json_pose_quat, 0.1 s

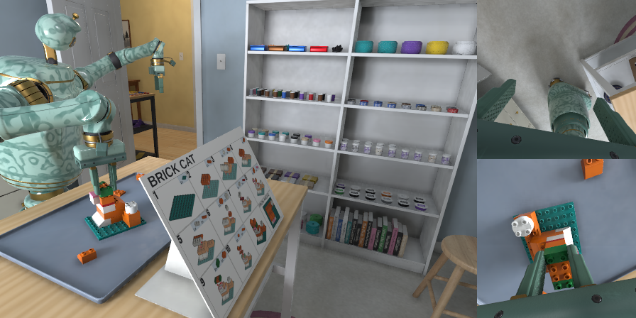R 372 -525 120, -1 1 -100, -87 -50 1, 30. L 479 352 275, -1 0 -100, 23 -97 -1, 110. Base. Camera 568 -1284 462, 20 92 -34, 98 -20 2
{"right": {"position": [0.372, -0.525, 0.120], "rotation": [0.000, -0.866, 0.500, 0.005], "gripper": 0.030}, "left": {"position": [0.479, 0.352, 0.275], "rotation": [0.003, -0.993, -0.114, 0.005], "gripper": 0.110}, "base": [0.000, 0.000, 0.000]}

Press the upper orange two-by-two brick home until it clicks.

{"right": {"position": [0.372, -0.525, 0.115], "gripper": 0.000}, "left": {"position": [0.479, 0.352, 0.274]}}
